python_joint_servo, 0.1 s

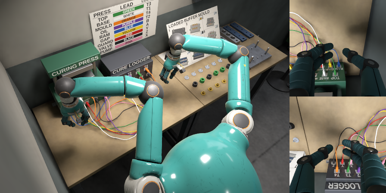R joints 131 75 -74 105 110 -99 -35, 491 -196 183, 3 1 -100, -11 99 1, 20, tips 0 -19 146, 12 18 147, -12 18 147. L joints 157 -6 111 104 65 92 21, 489 302 187, 2 0 -100, 11 99 0, 20, tips 0 19 145, 12 -18 146, -12 -18 146. Torso joints 343. Base. Camera -78 385 1025, 50 -38 -78, -56 -83 5
right.servo_j([2.284, 1.312, -1.292, 1.827, 1.927, -1.729, -0.613])
right.gripper.move(0.020)
right.move_thumb(0.000, -0.019, 0.146)
right.move_index(0.012, 0.018, 0.147)
right.move_middle(-0.012, 0.018, 0.147)
left.servo_j([2.733, -0.111, 1.930, 1.808, 1.141, 1.609, 0.371])
left.gripper.move(0.020)
left.move_thumb(0.000, 0.019, 0.145)
left.move_index(0.012, -0.018, 0.146)
left.move_middle(-0.012, -0.018, 0.146)
torso.move(0.343)
base.move(0.000, 0.000, 0.000)

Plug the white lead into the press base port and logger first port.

finish()
